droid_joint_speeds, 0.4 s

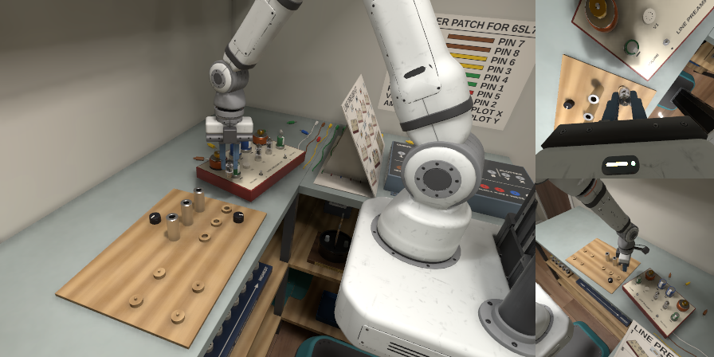R joints 11 27 117 0 37 48, 513 -89 131, -1 1 -100, -87 -50 0, 20. Torso joints 521. Base. Camera 174 556 537, 29 -80 -52, -93 -37 6

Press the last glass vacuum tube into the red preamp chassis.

[0.44, 0.11, -0.28, 0.01, 0.16, -0.59, 0.91, 0.000, 0.000, 0.000, 0.000]
